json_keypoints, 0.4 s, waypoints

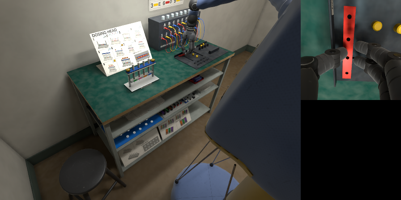R 766 -525 838, 0 7 -100, -100 6 0, 12, tips 0 -18 177, 15 16 178, -15 17 178. Base. Camera 25 554 1474, 54 -49 -68, -67 -74 -1
{"arm": {"points": [765.9, -533.7, 957.6, 781.6, -526.1, 837.8, 750.1, -524.2, 838.0], "thumb": [0.0, -17.6, 177.0], "index": [15.2, 16.3, 177.9], "middle": [-15.2, 16.5, 178.1]}, "base": [0.0, 0.0, 0.000]}

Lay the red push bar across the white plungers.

{"arm": {"points": [765.7, -533.8, 957.6, 776.2, -525.7, 837.9, 755.7, -524.5, 838.0], "thumb": [0.0, -12.8, 177.0], "index": [15.2, 7.7, 177.9], "middle": [-15.2, 7.9, 178.2]}}
